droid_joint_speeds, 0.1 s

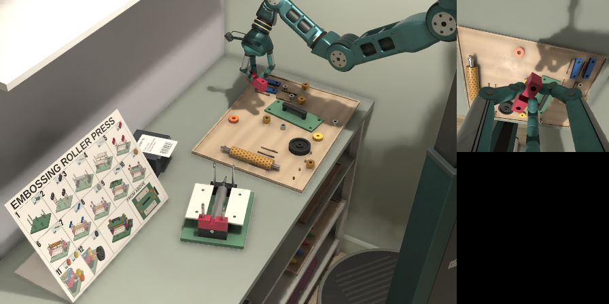R joints -29 46 69 41 -104 114, 514 317 171, 0 0 -100, 33 -95 0, 22, tips 0 -24 152, 16 9 151, -14 8 151. Torso joints 697. Base. Camera -1009 1090 1303, 70 -31 -65, -40 -92 1

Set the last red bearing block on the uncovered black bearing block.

[-0.01, -0.02, 0.05, 0.00, -0.01, 0.02, 0.95, 0.000, 0.000, 0.000, 0.000, 0.000, 0.000, 0.000, 0.000, 0.000, 0.000, -0.001, 0.000, 0.60]
